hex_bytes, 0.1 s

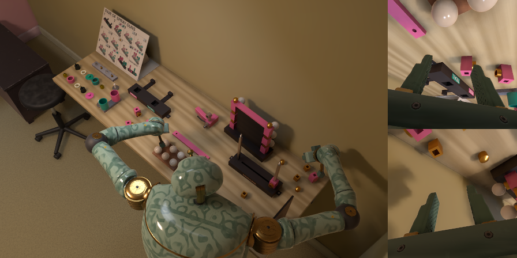R 496 1485 905, -9 87 49, -98 0 -18, 42. L -233 1527 1103, -5 86 50, -100 0 -9, 58. Base. Camera 1641, -3 81 59, 100 3 0

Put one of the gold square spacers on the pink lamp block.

88579F8D37B277F78C9D37698F58637EF83F7C6715800800800
